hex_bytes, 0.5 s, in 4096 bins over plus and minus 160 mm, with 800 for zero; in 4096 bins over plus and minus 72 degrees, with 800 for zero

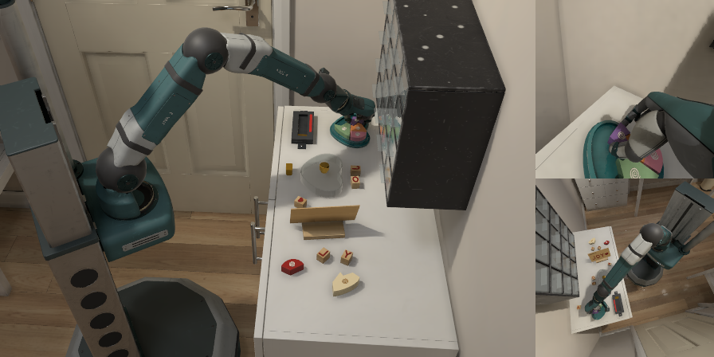R 241 1022 1283, 3 91 42, 100 -1 -4, 20, tips 15 22 124, 15 70 126, 7 45 64. Base. Camera 1855, -2 70 71, 100 2 0

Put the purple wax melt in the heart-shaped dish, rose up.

7FD80280B800800800F108077CE8087FE824803800800800800800800
